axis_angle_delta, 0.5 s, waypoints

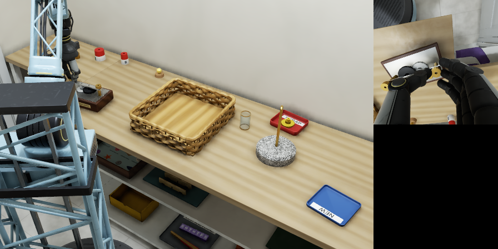R 692 76 917, 0 1 -100, 76 65 0, 19, tips 0 -21 175, 30 16 176, 0 21 178, -30 15 177. Base. Camera -990 -424 1887, 80 -1 -60, -3 -100 -2

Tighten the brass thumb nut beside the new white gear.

position: 0.1 0.1 0.0; rotation: 0.00 0.00 -1.00 56.7; gripper: 0.4; thumb: 0.0 0.7 -0.3; index: 0.0 0.0 0.0; middle: 0.0 -0.6 -0.2; ring: 0.0 -0.1 0.0
base: 0.0 0.0 0.0
